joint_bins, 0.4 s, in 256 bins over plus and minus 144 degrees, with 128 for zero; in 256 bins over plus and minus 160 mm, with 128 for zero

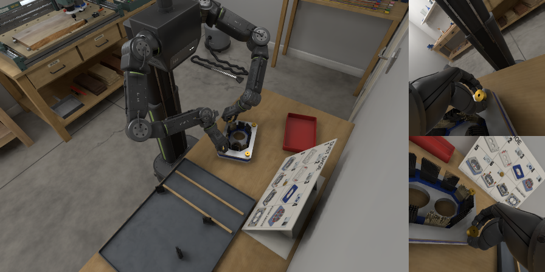R joints 31 44 -73 114 4 -75 83, 428 -145 903, 0 0 -100, 99 -14 0, 23, tips 12 21 104, 20 58 105, 6 56 105, -9 34 56, -18 33 50. L joints 68 22 -109 84 112 -64 -103, 363 36 902, 1 0 -100, 90 45 1, 23, tips 13 -20 104, 20 -56 105, 6 -57 106, -8 -34 55, -18 -33 50. Torso joints 885. Base. Camera 823 -736 1873, -41 48 -78, 80 59 -5

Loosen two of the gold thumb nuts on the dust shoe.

129 130 127 128 130 134 123 60 128 129 128 128 127 129 128 127 129 128 128 128 128 128 128 128 130 128 130 128 132 133 15 128 126 128 127 131 128 128 131 128 128 128 128 128 128 128 128 128 128 128
